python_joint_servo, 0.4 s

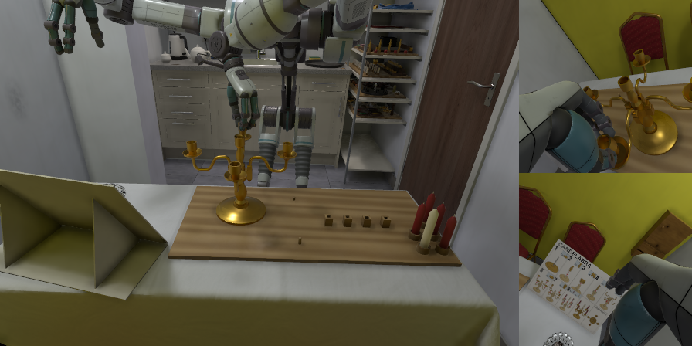R joints 32 97 14 114 89 -72 26, 605 -509 484, 0 0 -100, 100 0 0, 119, tips 21 -14 152, 30 130 154, 6 130 155. L joints 138 1 -111 123 87 -98 166, 486 -105 252, 5 1 -100, -68 -74 -4, 16, tips 21 -39 153, 34 -75 154, 8 -76 154. Torso joints 455. Base. Camera 1419 96 565, -88 -14 -46, -16 99 1
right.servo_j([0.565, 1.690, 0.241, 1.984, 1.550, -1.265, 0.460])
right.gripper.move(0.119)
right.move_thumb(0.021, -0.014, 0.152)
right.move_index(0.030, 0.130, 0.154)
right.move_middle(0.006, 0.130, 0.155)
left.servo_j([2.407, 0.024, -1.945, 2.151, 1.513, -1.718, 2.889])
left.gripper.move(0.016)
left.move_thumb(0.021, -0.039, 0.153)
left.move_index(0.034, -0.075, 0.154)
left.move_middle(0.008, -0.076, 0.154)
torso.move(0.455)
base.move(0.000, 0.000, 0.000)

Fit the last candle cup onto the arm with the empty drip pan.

right.servo_j([0.563, 1.690, 0.240, 1.984, 1.549, -1.263, 0.461])
left.servo_j([2.399, 0.016, -1.965, 2.150, 1.501, -1.704, 2.898])
left.gripper.move(0.002)
left.move_thumb(0.024, -0.065, 0.144)
left.move_index(0.031, -0.063, 0.150)
left.move_middle(0.009, -0.064, 0.148)
torso.move(0.456)
